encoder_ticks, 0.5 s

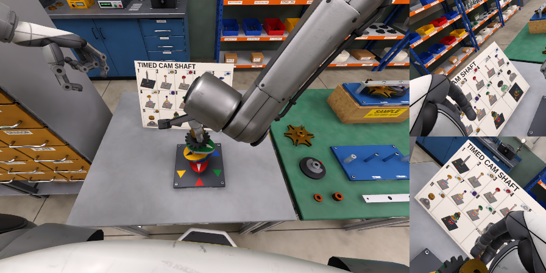R joints 130 29 -120 142 48 -56 140, 434 64 231, 0 -1 -100, 96 28 0, 51, tips 13 17 134, 26 84 135, 7 84 135, -11 45 68. L joints 21 121 -9 133 127 -41 13, 460 334 368, -11 -20 -97, -89 46 0, 34, tips 14 -16 125, 16 -86 126, 7 -47 80, -11 -44 71. Torso joints 725. Base. Head 6 53. Camera 128 10 615, 60 6 -80, 10 -100 0
3527,2380,687,3663,2590,1408,3636,51,13,17,134,26,84,135,7,84,135,-11,45,68,2292,3421,1949,3561,3492,1577,2193,34,14,-16,125,16,-86,126,7,-47,80,-11,-44,71,725,0,0,2048,2111,2652

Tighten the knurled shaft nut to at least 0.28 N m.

3443,2522,596,3533,2260,1946,3098,51,13,17,134,26,84,135,7,84,135,-11,43,71,2296,3423,1943,3560,3495,1578,2188,34,13,-17,125,16,-86,127,7,-47,80,-11,-44,71,726,0,0,2048,2111,2652
